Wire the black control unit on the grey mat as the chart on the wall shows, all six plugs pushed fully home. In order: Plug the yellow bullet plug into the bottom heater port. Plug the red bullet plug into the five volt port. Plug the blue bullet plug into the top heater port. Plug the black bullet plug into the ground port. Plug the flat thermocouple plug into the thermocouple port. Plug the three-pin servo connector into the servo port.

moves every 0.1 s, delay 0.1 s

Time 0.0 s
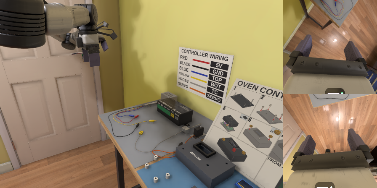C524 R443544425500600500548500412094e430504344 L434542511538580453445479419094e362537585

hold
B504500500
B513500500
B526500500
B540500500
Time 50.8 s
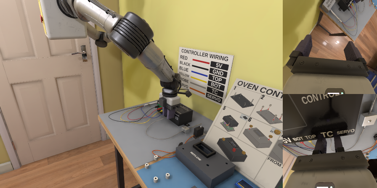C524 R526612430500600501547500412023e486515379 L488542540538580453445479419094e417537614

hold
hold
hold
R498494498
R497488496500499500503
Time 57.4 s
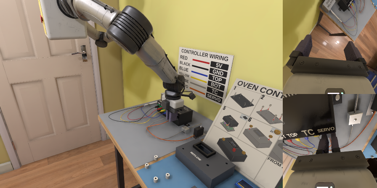C524 R529611422500600500547500412011e486511377 L488542540538580453445479419094e417537614

R507499504
R506499504501500499500
hold
hold
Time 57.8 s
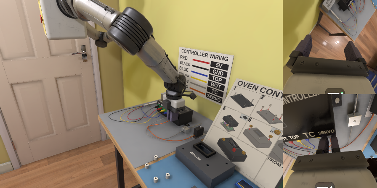C524 R530611422500600500547500412011e486512378 L488542540538580453445479419094e417537614

hold
R505498503501500498500
R507498505
R509497506502500498500
R509497506502499498500
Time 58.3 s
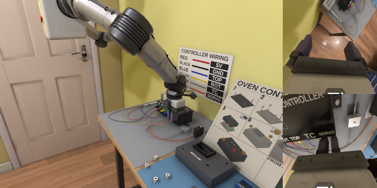C524 R530611422500600500547500412011e486512378 L488542540538580453445479419094e417537614

hold
hold
R510497507
hold
R507498505501501498500
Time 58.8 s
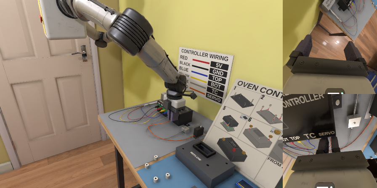C524 R530611422500600500548500412011e486512378 L488542540538580453445479419094e417537614

R503499502500501499500
R500500500
R499500500500500500500
R499500500
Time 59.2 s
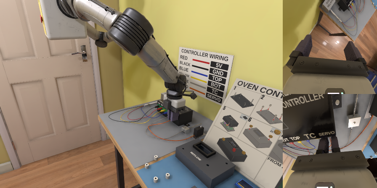C524 R530611422500600500547500412011e486512378 L488542540538580453445479419094e417537614

hold
hold
R500500501500500500510
R501500501501500500508
R502500501
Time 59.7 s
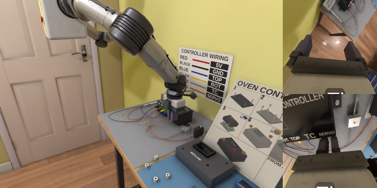C524 R530611422500600500547500412012e486512378 L488542540538580453445479419094e417537614

hold
hold
hold
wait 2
R498493499
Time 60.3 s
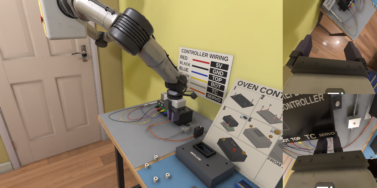C524 R531611423500600501547500412019e486512378 L488542540538580453445479419094e417537614

R495486498500500499540
R491479495502500496540
R487475492504500493540
R482474488506500488536
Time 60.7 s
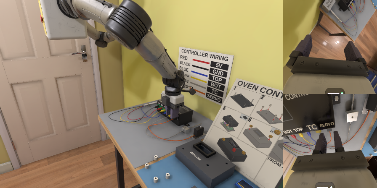C524 R528605421504600502547500412028e485508375 L488542541538580453445479419094e417537614

R478474486508500485500
R475475486509500484500
R477477488509500486500
R481482491507500489500
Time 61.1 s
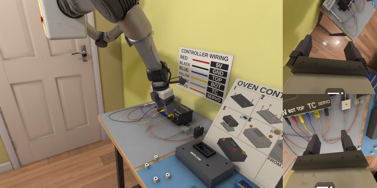C524 R519594416525596513547499412059e477490367 L488542540538580453445479419094e417537614

R486487493505500492500
R492493497503500495500
hold
R501500500
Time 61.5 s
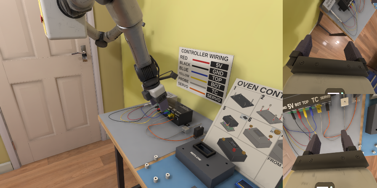C524 R514589414535592518547500412059e474480365 L488542540538580453445479419094e417537614

hold
hold
hold
hold
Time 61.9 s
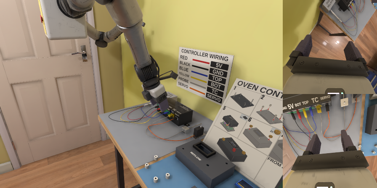C524 R514589414535592518547500412059e474480365 L488542540538580453445479419094e417537614

hold
hold
hold
hold
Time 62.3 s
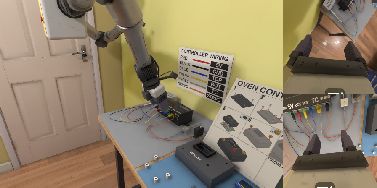C524 R514589414535592518547500412059e474480365 L488542540538580453445479419094e417537614

hold
hold
hold
hold
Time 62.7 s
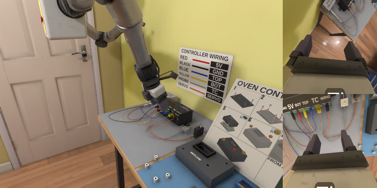C524 R514589414535592518547500412059e474480365 L488542540538580453445479419094e417537614

done
